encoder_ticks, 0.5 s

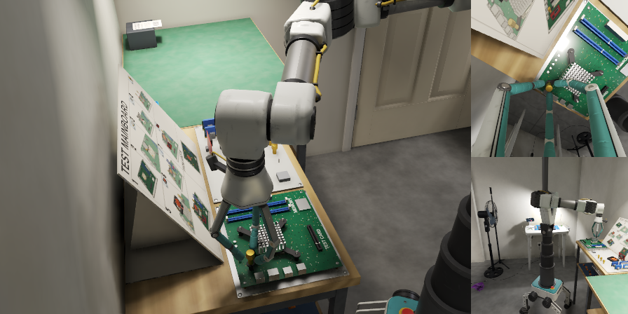R joints 84 -16 -97 83 84 -84 -117, 421 300 57, 0 0 -100, -80 -60 0, 24, tips 0 -18 199, 15 9 199, -16 9 200. Torso joints 413. Camera 211 796 681, 33 -73 -60, -92 -38 -6
3000,1866,944,2994,3000,1088,715,24,0,-18,199,15,9,199,-16,9,200,413

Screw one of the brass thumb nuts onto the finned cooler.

3010,1865,937,2996,3010,1097,209,13,0,-13,199,12,7,199,-9,5,200,413
